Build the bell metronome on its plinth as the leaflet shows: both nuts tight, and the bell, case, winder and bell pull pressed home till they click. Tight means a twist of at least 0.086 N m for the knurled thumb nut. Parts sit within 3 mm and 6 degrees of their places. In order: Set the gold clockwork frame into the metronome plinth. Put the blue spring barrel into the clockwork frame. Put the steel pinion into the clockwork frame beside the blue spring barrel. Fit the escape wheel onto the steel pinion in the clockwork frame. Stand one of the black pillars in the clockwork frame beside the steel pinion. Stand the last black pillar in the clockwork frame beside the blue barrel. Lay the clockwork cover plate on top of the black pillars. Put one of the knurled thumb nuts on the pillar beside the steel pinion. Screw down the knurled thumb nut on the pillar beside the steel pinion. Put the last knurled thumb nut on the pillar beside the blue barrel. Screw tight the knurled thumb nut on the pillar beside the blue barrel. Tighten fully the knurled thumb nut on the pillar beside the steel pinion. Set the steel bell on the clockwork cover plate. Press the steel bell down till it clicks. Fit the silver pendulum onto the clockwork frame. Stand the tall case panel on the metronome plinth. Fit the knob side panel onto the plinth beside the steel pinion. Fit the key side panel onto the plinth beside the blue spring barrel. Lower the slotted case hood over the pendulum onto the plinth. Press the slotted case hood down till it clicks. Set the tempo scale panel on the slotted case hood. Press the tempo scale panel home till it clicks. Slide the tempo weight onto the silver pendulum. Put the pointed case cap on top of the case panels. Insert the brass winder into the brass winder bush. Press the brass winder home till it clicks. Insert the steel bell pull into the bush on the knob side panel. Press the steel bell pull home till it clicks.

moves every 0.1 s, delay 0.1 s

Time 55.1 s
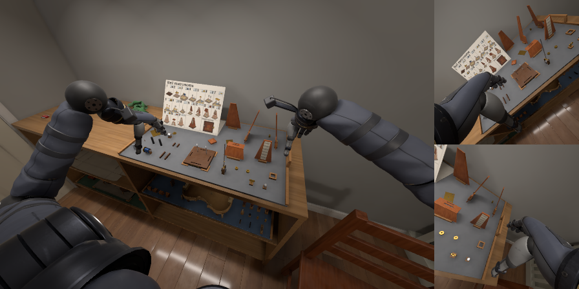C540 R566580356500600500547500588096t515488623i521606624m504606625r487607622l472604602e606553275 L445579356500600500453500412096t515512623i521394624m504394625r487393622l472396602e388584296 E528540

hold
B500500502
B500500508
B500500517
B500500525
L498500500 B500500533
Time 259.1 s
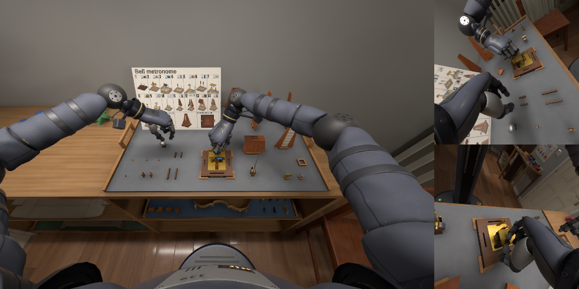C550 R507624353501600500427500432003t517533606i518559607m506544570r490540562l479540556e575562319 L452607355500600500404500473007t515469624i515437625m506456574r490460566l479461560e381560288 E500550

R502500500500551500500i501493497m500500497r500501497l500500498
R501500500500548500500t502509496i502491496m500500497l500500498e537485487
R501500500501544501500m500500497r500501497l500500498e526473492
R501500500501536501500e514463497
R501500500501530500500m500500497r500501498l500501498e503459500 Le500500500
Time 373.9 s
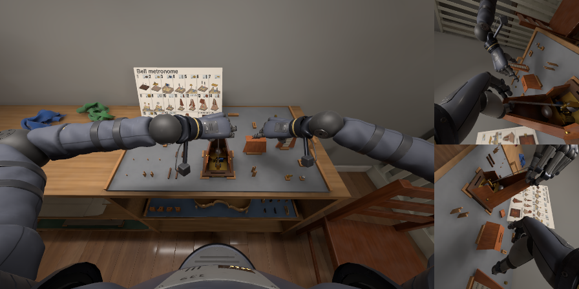C550 R553607355513586548404500527070t515490624i516604624m506544577r490540566l479540559e632559277 L508590345519576563403525500013t516468624i524440625m506439626r490460566l478461560e396561303 E500550

Rt500499500
R498502502502497500500 L498496501
R491509509507491499500 L496486501e497485500
R486516515512485498500 L491475501499500500500
R483520518515483498500 L481470499493499502500t501499500
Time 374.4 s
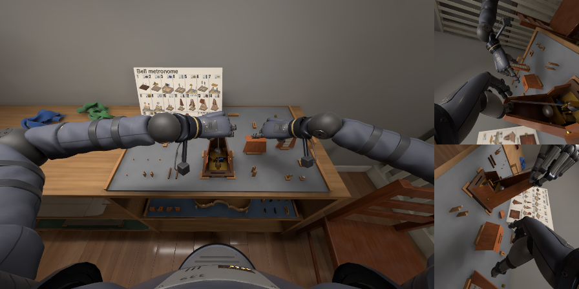C550 R552608356511584553402499521072t515488623i516606624m506543574r490540566l479540559e631560278 L507588345519575563403525499013t513468624i524440625m506439626r490460566l478461560e395559303 E500550

R486517516514485498500 L470470499487497504500
R492509509508491499500 L458475498482496505500t502499500
R498502503 L450484497479495506500
L448497496477495506500
L451512497476495505500
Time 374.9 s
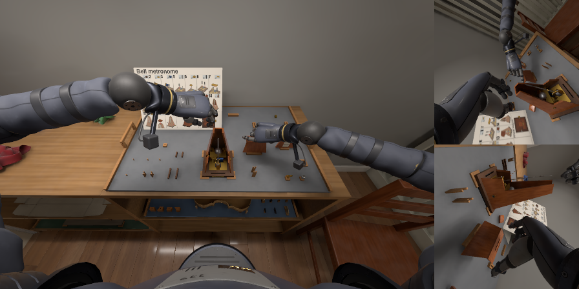C550 R546614363500573568400500500072t515488623i515606624m506543574r490540566l479540559e629564281 L489575343510590543402517489013t514467624i524440625m506439626r490460566l478461560e385542295 E500550

R500500500 L457528499476494504500
L465536500478495504500
L475533500482496504500
L483524500488497503500
L492512499494498502500
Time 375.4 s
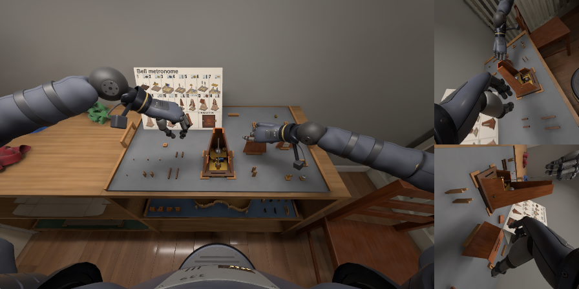C550 R546614363500573568400500501072t515488623i515606624m506543574r490540566l479540559e629564281 L468588341502600506403503476013t515467624i524440625m506439626r490460566l478461560e380546288 E500550

L497504499
L500500500
hold
R500502500
R499508500 L500500500
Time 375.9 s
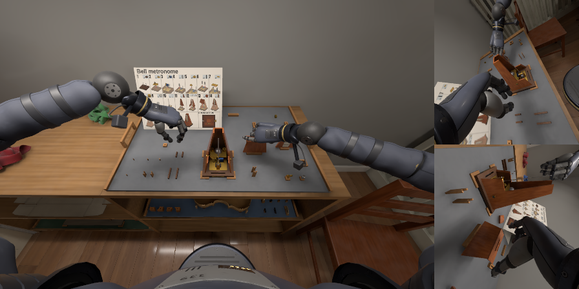C550 R546615363500573568400500501072t515488623i515606624m506543574r490540566l479540559e629564281 L466592341500600500403500474013t515467624i524440625m506439626r490460566l478461560e380547288 E500550

R499514499500499500500
R500515500
R501512500
R500507500
hold
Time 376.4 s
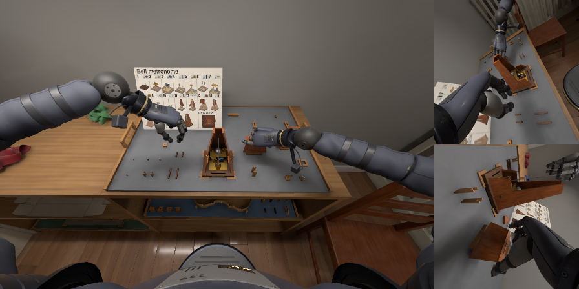C550 R546621363500573568400500500072t515488623i516606624m506543574r490540566l479540559e628566281 L466592341500600500403500474013t515467624i524440625m506439626r490460566l478461560e380547288 E500550

hold
Rt500504501i500490502
hold
Ri500491501
Rt499507500i499499500
hold
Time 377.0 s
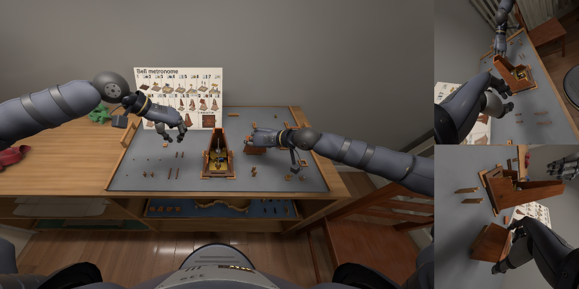C550 R546621363500573568400500500063t515492624i515597625m506543574r490540566l479540559e628567281 L466592341500600500403500474013t515467624i524440625m506439626r490460566l478461560e380547288 E500550

Rt500506500
Rt501507502i501486502m500500499r500500499
Rt501521503i501471501m500500497r500500497l500500498
Rt502536500i503459497
Rt501539500m500500497r500500497l500500497
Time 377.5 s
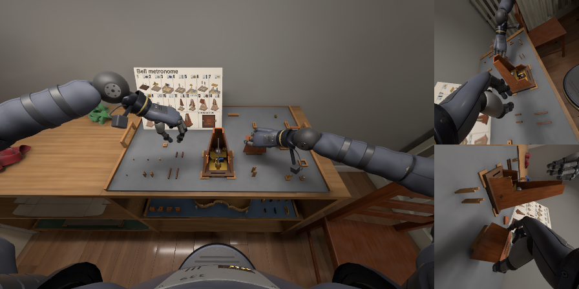C550 R546621363500573568400500500059t515496625i515595626m506544573r490540565l479540559e628567281 L466592341500600500403500474013t515467624i524440625m506439626r490460566l478461560e380547288 E500550

R501499500m500500497r500500497
R500496500t501540499m501500497r500500497l501500498
R500491500m501500497r500500497l501501498
R500484500m500500497r500500497l501501498
R500483499
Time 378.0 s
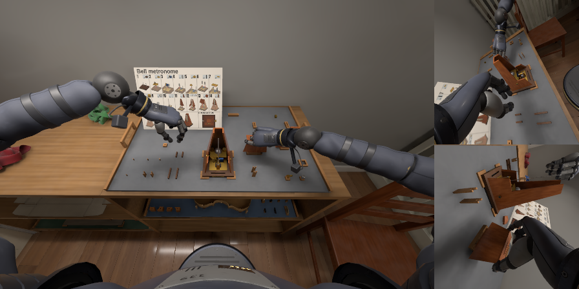C550 R546619363500573568400500500057t515496625i516593626m507544568r490540561l479540555e628566281 L466592341500600500403500474013t515467624i524440625m506439626r490460566l478461560e380547288 E500550

R500490499m500500497r500501497l500500498
hold
R500500500t502539499m500500497l500500498
hold
R499497499m500501498r499501499l500501499
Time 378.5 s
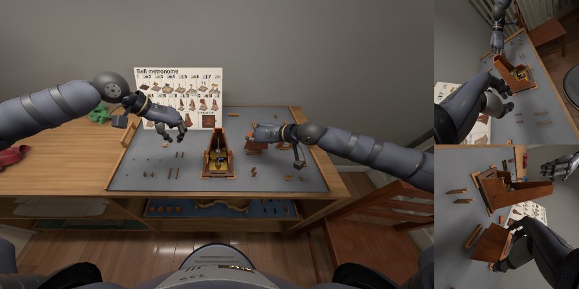C550 R546615363500573568400500500057t515496625i516593626m506544564r491541557l479540552e629564281 L466592341500600500403500474013t515467624i524440625m506439626r490460566l478461560e380547288 E500550

R497488495
R495477490
R492465484r500502499l500501499
R490457480
R489454479500501499500
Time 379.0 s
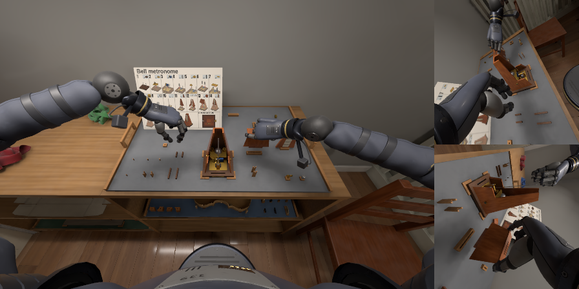C550 R543601357500573568400500500058t515496625i516593626m507545562r490543556l478542551e631560279 L466592341500600500403500474013t515467624i524440625m506439626r490460566l478461560e380547288 E500550

R489455480e501482502
R490455480
R490454479
R490454479
R489455479500500499500
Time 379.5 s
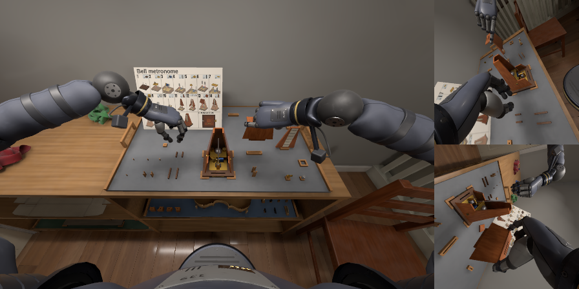C550 R538579347501573568400501501058t515496625i516593626m507545562r490543556l478542551e631553280 L466592341500600500403500474013t515467624i524440625m506439626r490460566l478461560e380547288 E500550

R487457479t503539499
R484462479
R478470478
R472479476e483482523
R466491476e477484528
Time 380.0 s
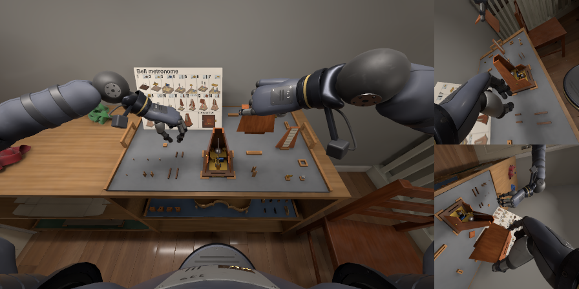C550 R529559335502573569400501501058t516496625i516593626m507545562r490543556l478542551e627544286 L466592341500600500403500474013t515467624i524440625m506439626r490460566l478461560e380547288 E500550

R463504480500500499500e470489533 Le501497499
R465517489e470500532
R470526499e473507526
R474535507500500500500
R477540512
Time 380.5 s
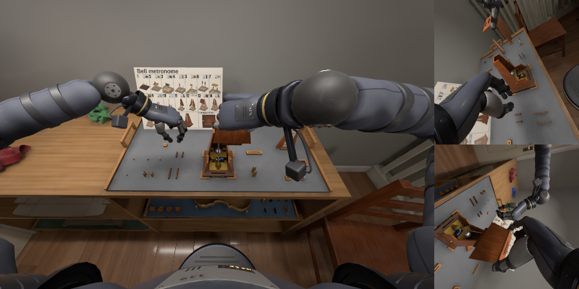C550 R511566329503573568400503501058t516496625i516593626m507545562r490543556l478542551e614541302 L466592341500600500403500474013t515467624i524440625m506439626r490460566l478461560e380546288 E500550

R480541513500500500500
R483538512
R490529507
R496518502501500500500
R500508500
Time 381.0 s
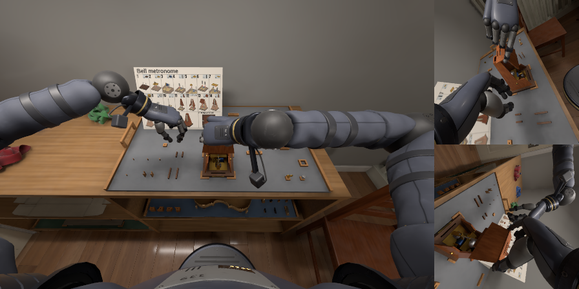C550 R503584334503573568400503501058t516496625i516593626m507545562r490543556l478542551e605553309 L466592341500600500403500474013t515467624i524440625m506439626r490460566l478461560e380546288 E500550

hold
hold
hold
R500503499
R500506499501499499500
R501509499
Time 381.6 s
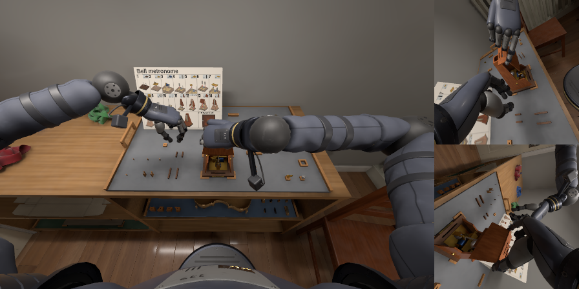C550 R503587334503572569400504501058t516496625i516593626m507545562r490543556l478542551e604556309 L466591341500600500403500474013t515467624i524440625m506439626r490460566l478461560e380546288 E500550

R500509500
R500505500
hold
hold
R500511500
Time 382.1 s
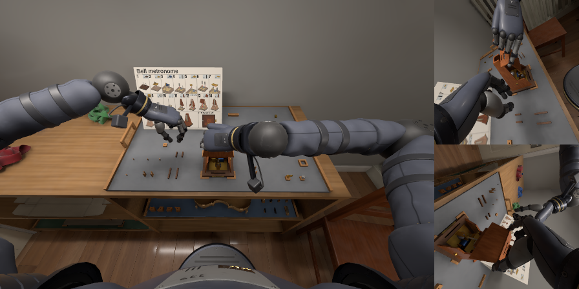C550 R503589334503572569400504501058t516496625i516593626m507545562r490543556l478542551e604557308 L466592341500600500403500474013t515467624i524440625m506439626r490460566l478461560e380546288 E500550

R500522500
R501526500
R501526500
R500526500
R500526499e499513496
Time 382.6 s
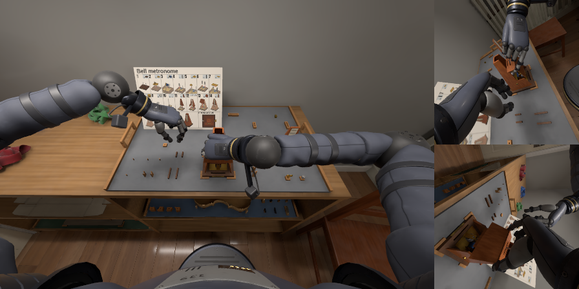C550 R503602334503572569400504501058t516496625i516593626m507545562r490543556l478542551e605566306 L466591341500600500403500474013t515467624i524440625m506439626r490460566l478461560e380546288 E500550

R500526499
R500525500
R500519500
R500512500
hold
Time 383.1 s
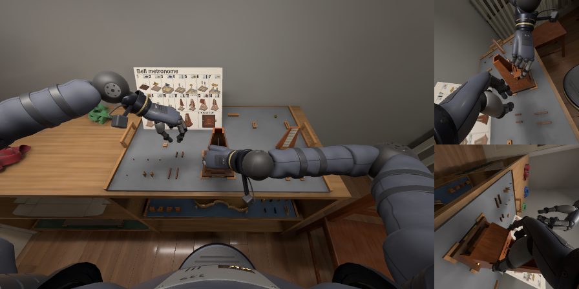C550 R503613334503572569400504501058t516496625i516593626m507545562r490543556l478542551e605572304 L466592341500600500403500474013t515467624i524440625m506439626r490460566l478461560e380546288 E500550

hold
hold
R500502500
R500505500
R500507500
R500506500
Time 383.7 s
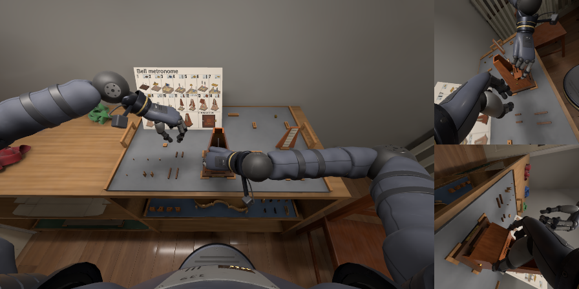C550 R503615334503572569400504501058t516496625i516593626m507545562r490543556l478542551e605574304 L466592341500600500403500474013t515467624i524440625m506439626r490460566l478461560e380546288 E500550

R500505500t500539499
R500506500
R500507500
R501508500
hold
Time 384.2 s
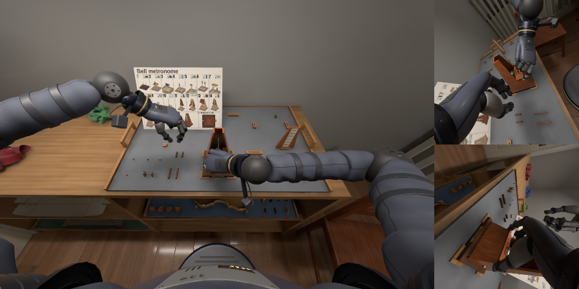C550 R503618334503572569400504501058t515496625i516593626m507545562r490543556l478542551e605576303 L466592341500600500403500474013t515467624i524440625m506439626r490460566l478461560e380546288 E500550

R501503500
hold
hold
R501496500
R501491500t503539499
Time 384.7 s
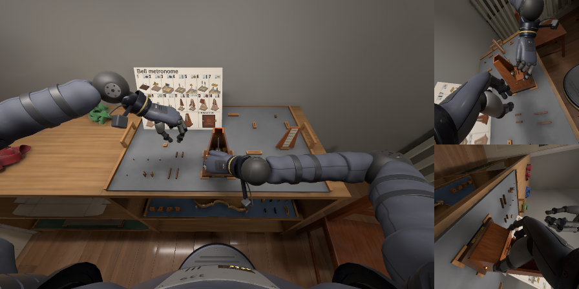C550 R503619334503572570400503500058t515496625i515593626m507545562r490543556l478542551e605577302 L466592341500600500403500474013t515467624i524440625m506439626r490460566l478461560e380546288 E500550

R500491501
R500495500
hold
hold
hold
R500502500
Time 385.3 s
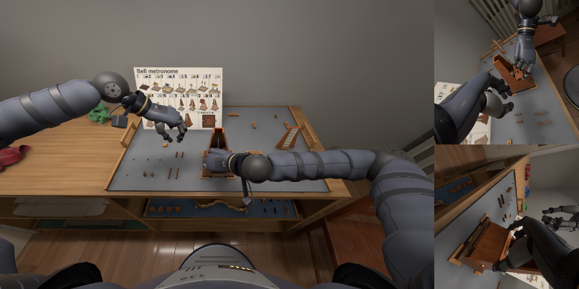C550 R503616334503572569400504501058t516496625i516593626m507545562r490543556l478542551e605575303 L466592341500600500403500474013t515467624i524440625m506439626r490460566l478461560e380546288 E500550

R500505500
R499508500
R500509500
hold
hold
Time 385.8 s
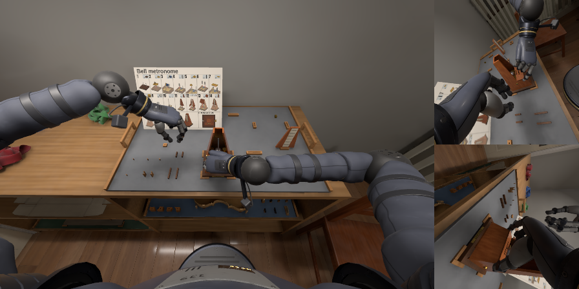C550 R503619334503572570400504500058t515496625i516593626m507545562r490543556l478542551e605577302 L466592341500600500403500474013t515467624i524440625m506439626r490460566l478461560e380546288 E500550

R500502500
hold
Rt502530501i501472499
Rt501510502i500490501
Rt500499500i500501500
Rt500498500i500502500
Rt500498500i500503501
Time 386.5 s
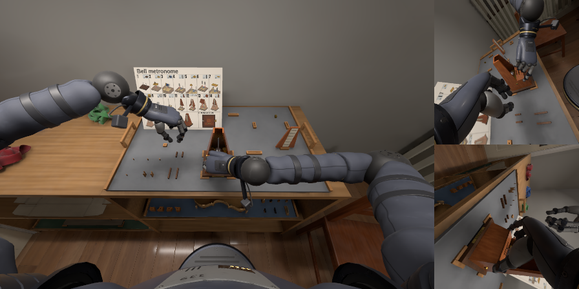C550 R503620334503572569400504500061t515494624i515595625m507545562r490543556l478542551e605577302 L466592341500600500403500474013t515467624i524440625m506439626r490460566l478461560e380546288 E500550

Rt500497499i500503500
Rt501495499i501507499m500499505r500498504l500498503
Rm500499506r500499504l500499503
Rt500498499i500507498m500500506r500498507l501498506
Rt500501500i500503499m500500506r500500504l500499502
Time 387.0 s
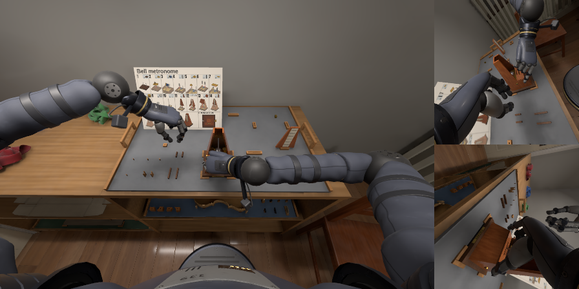C550 R503620334503572569400504501070t515488623i516603625m507544568r490542560l478541554e605577302 L466592341500600500403500474013t515467624i524440625m506439626r490460566l478461560e380546288 E500550

Rm500500506l501498504
Rr500500502
hold
Rr500500502l500500502
Rr500500502
hold
Rr500499501
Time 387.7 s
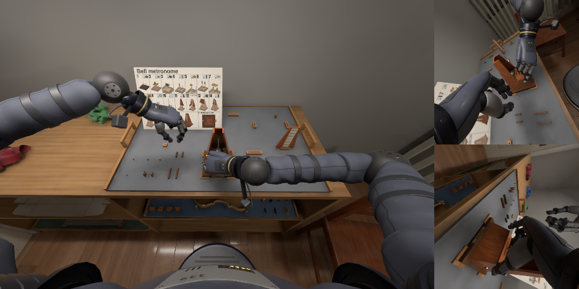C550 R503620334503572569400504501069t515490623i516604624m506544574r490540566l478539559e605577302 L466592341500600500403500474013t515467624i524440625m506439626r490460566l478461560e380546288 E500550

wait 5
R501499500
R503491500499500500500
R505484500497500500500
R513487501492500500500
R521494501487500500500
R526497502485501500500e521472492
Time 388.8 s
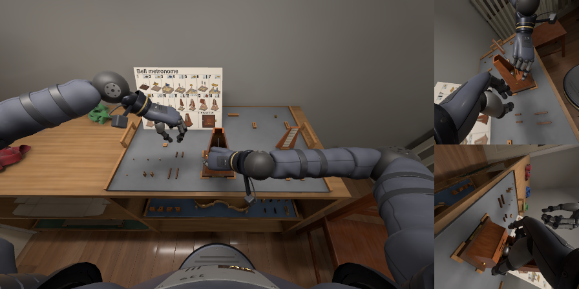C550 R507615334503577563400504500069t515490623i516604624m507544574r490540566l478539559e610569301 L466592341500600500403500474013t515467624i524440625m506439626r490460566l478461560e380546288 E500550

R525498502485501500500
R521500502487501500500
R515503501490501500500
R508508501494500500500
R503512501
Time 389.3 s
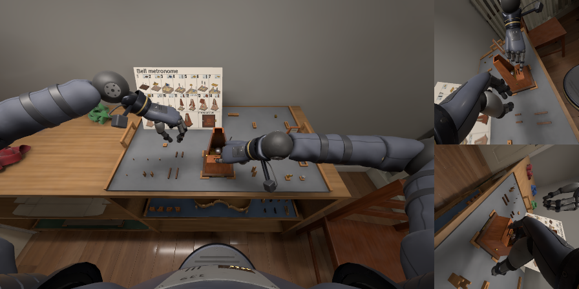C550 R517615334504589545400504501069t515490623i516604624m507544574r490540566l479539559e616561298 L466591341500600500403500474013t515467624i524440625m506439626r490460566l478461560e380546288 E500550

R502515501
R501518501
Ri502498501
Ri504497502
R500506505i506496502
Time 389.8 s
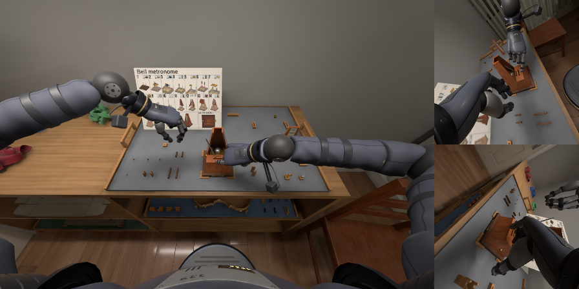C550 R517619334500590545400500499070t515490623i511606623m507544574r490540566l479539559e617563297 L466591341500600501403500474013t515467624i524440625m506439626r490460566l478461560e379547289 E500550

R500499504
R500493504i506496502
R500490502
R500492500
R500496499i499504499
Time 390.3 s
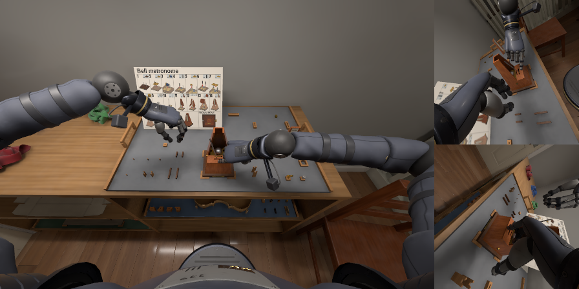C550 R518616334503590543400503500067t515490623i517599626m507544574r490540566l479539559e618561297 L466592341500600500403500474013t515467624i524440625m506439626r490460566l478461560e380546288 E500550

Ri498505498
hold
hold
Ri499504499
hold
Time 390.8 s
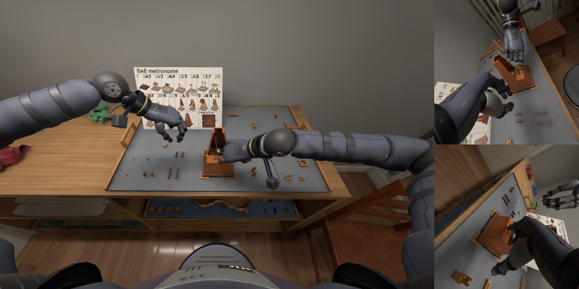C550 R518615334504590544400504500067t515490623i516600626m507544574r490540566l479539559e617560297 L466591341500600500403500474013t515467624i524440625m506439626r490460566l478461560e380546288 E500550

hold
hold
hold
hold
hold
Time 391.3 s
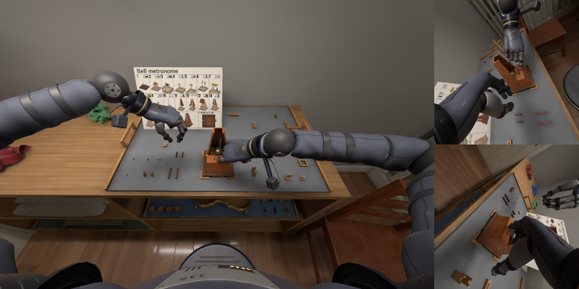C550 R518615334504590544400504500069t515490623i515604624m507544574r490540566l479539559e617560298 L466591341500600500403500474013t515467624i524440625m506439626r490460566l478461560e380546288 E500550

hold
hold
hold
hold
hold
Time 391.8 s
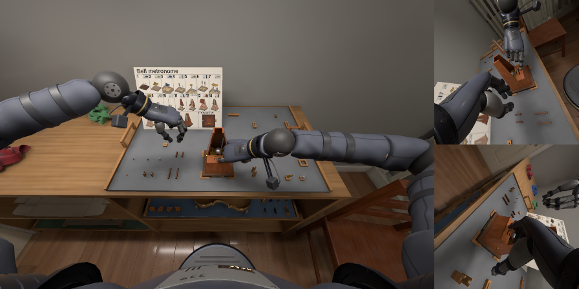C550 R518615334504590544400504500069t515490623i515604624m507544574r490540566l479539559e617560298 L466591341500600500403500474013t515467624i524440625m506439626r490460566l478461560e380546288 E500550

hold
hold
hold
hold
hold
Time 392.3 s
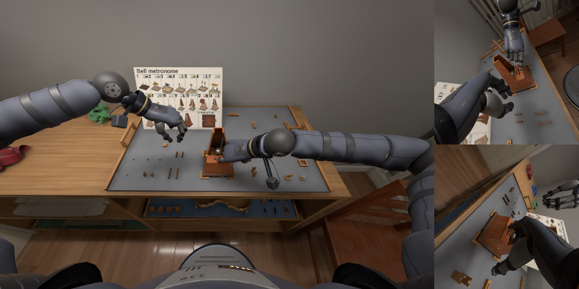C550 R518615334504590544400504500069t515490623i515604624m507544574r490540566l479539559e617560298 L466591341500600500403500474013t515467624i524440625m506439626r490460566l478461560e380546288 E500550

hold
hold
hold
hold
hold
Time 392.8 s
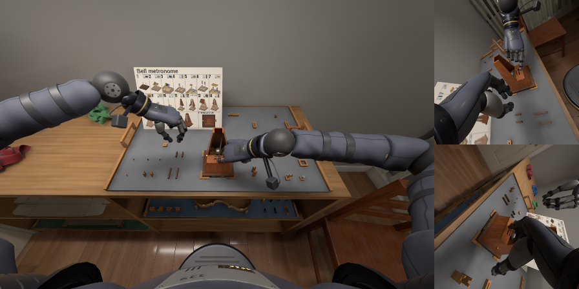C550 R518615334504590544400504500069t515490623i515604624m507544574r490540566l479539559e617560298 L466591341500600500403500474013t515467624i524440625m506439626r490460566l478461560e380546288 E500550

hold
hold
hold
hold
hold
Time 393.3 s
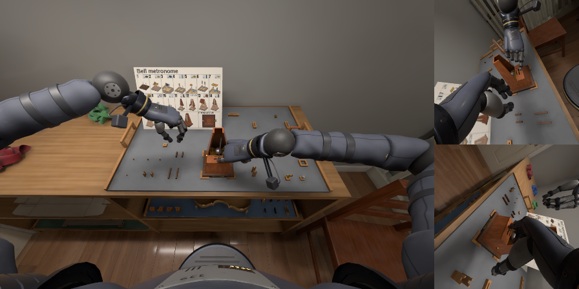C550 R518615334504590544400504500069t515490623i515604624m507544574r490540566l479539559e617560298 L466591341500600500403500474013t515467624i524440625m506439626r490460566l478461560e380546288 E500550

hold
hold
hold
hold
hold
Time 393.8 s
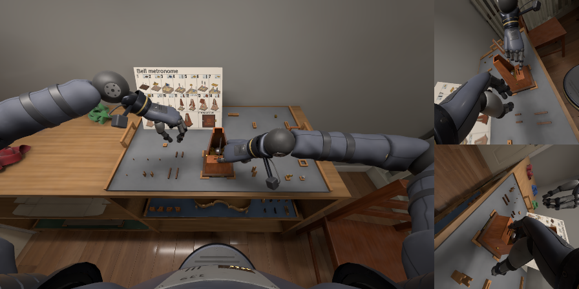C550 R518615334504590544400504500069t515490623i515604624m507544574r490540566l479539559e617560298 L466591341500600500403500474013t515467624i524440625m506439626r490460566l478461560e380546288 E500550

hold
R501495490t500509501i500492501
R505490483t500516501i500485501
R520487495501500500500t500515501i500486501
R537487513501500501500t500513500i500488500
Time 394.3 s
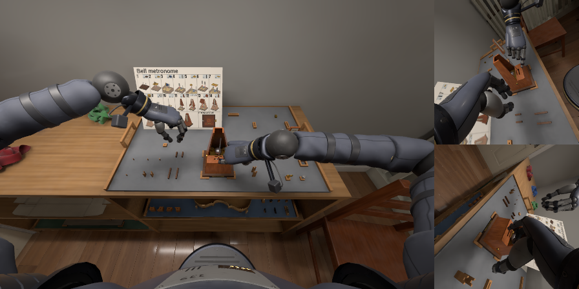C550 R519613331504590544400504500057t515498624i515596625m507544574r490540566l479539559e619560296 L466592341500600500403500474013t515467624i524440625m506439626r490460566l478461560e380546288 E500550

R546487524501500501500t500506500i500494500
R548488527501500501500t500521498i501479498m500500498r500500498l500501498
R548487529501500501500t500504500i500497500m500500501r500500501l501500500e519485472
R548487529502500501500t500498500i500502500m500500501r500500501l500500501
R547487528
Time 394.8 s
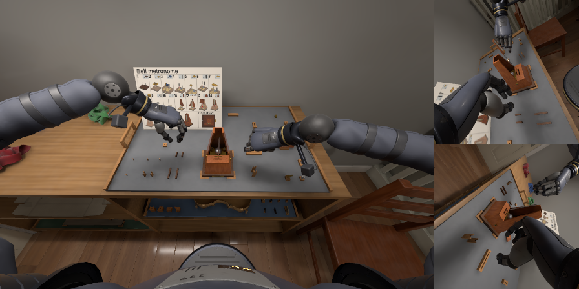C550 R541606342502589546400502500025t515519624i516574625m507544573r490540565l479539558e631552281 L466591341500600500403500474013t515467624i524440625m506439626r490460566l478461560e380546288 E500550

R547487527501500500500
R548487528501500500500
R548487528502500501500
R547488528
R545489527501499500500
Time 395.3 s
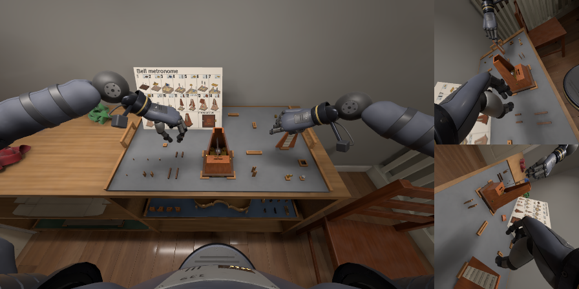C550 R567599357501588548400501501038t515510624i515583625m506544574r490540566l478539560e635551272 L466591341500600500403500474013t515467624i524440625m506439626r490460566l478461560e380546288 E500550

R536497521501499500500
R525505514501500500500e499499503
R512506507
R504501503
hold
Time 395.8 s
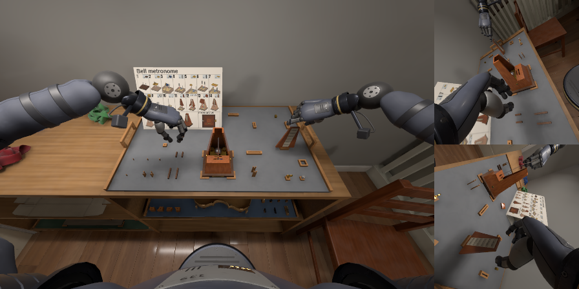C550 R583598367500587550400500500038t515510624i515583625m506544574r490540566l478539560e635551273 L466591341500600500403500474013t515467624i524440625m506439626r490460566l478461560e380546288 E500550

hold
R499507500
R500515500
R500517499
R500515500501500500500
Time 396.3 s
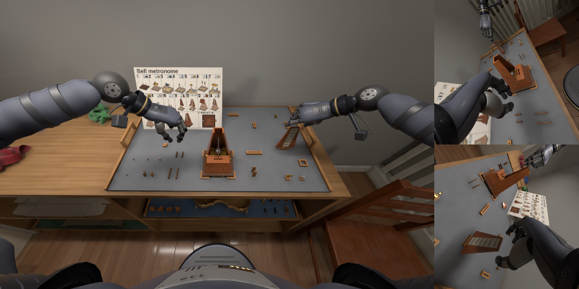C550 R583601368500587550400500500038t515510624i515583625m506544574r490540566l478539560e635552273 L466591341500600500403500474013t515467624i524440625m506439626r490460566l478461560e380546288 E500550

R499514500
R500513500
R500508499
hold
hold
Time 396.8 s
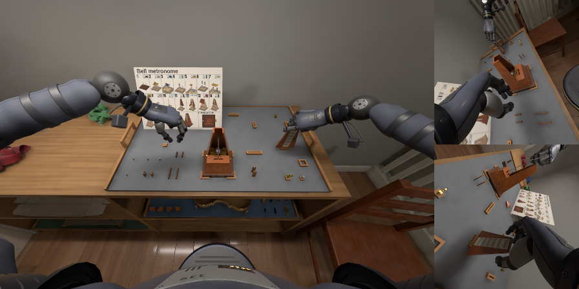C550 R583608367500586550400500500038t515510624i515583625m506544574r490540566l478539560e634554273 L466591341500600500403500474013t515467624i524440625m506439626r490460566l478461560e380546288 E500550

Rt500505500i500496500
Ri500495500
Rt500505500
Rt500504500i500495500
Rt500503500i500495500
Rt500503500i500495500
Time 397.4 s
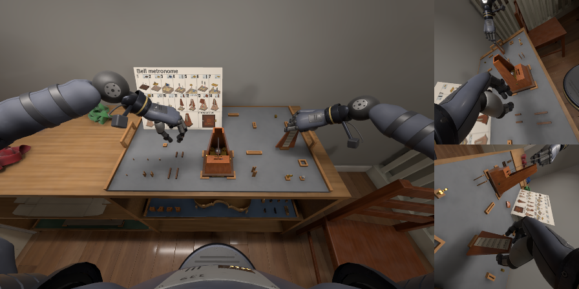C550 R583608367500586550400500500031t515515624i515578625m506544574r490540566l478539560e634554273 L466592341500600500403500474013t515467624i524440625m506439626r490460566l478461560e380546288 E500550

Rt500504500i500495500
Ri499500500
Ri500496500m500500499r500500499l501500499
Rt500508499i501491499m500500497r500500497l501500498
Rt501513498i502485497l501500497
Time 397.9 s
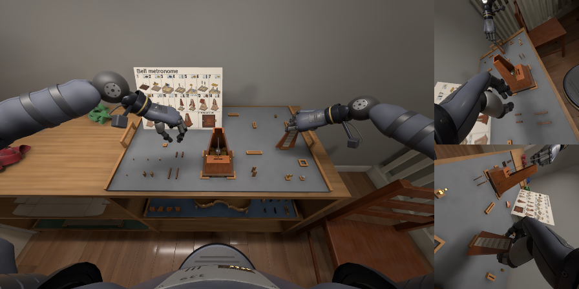C550 R583608367500586550400500500026t515518625i515574626m507544573r490540565l479539559e634554273 L466591341500600500403500474013t515467624i524440625m506439626r490460566l478461560e380546288 E500550

Rm500500497r500500497
R500499500t501516497i502484496m500500497r500500497l501500497
R500496500m500500497r500500497
R500492500m500500497r500500497l500500498
R500486500m500500497r500500497l500500498
R500483500
